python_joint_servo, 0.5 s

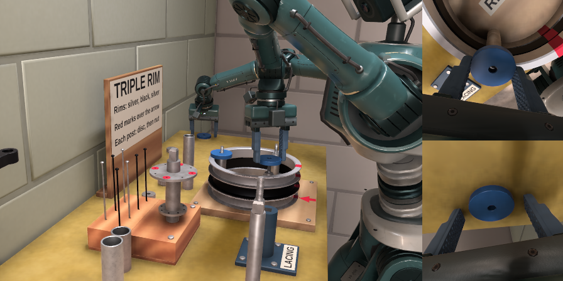R joints 91 40 -122 46 -88 67 -91, 593 -499 17, 6 -33 -94, 98 18 0, 79. L joints 130 22 -118 131 -62 64 32, 271 84 148, -7 8 -99, -86 -52 2, 54. Torso joints 447. Base. Camera 176 1013 456, 24 -93 -29, -96 -26 4
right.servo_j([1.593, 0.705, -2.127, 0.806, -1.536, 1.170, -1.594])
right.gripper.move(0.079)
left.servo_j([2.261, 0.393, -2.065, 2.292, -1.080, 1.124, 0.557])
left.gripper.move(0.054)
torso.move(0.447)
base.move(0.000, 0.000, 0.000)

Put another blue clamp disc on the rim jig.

right.servo_j([1.591, 0.703, -2.127, 0.803, -1.535, 1.170, -1.596])
left.servo_j([2.242, 0.374, -2.089, 2.299, -1.125, 1.096, 0.584])
left.gripper.move(0.044)
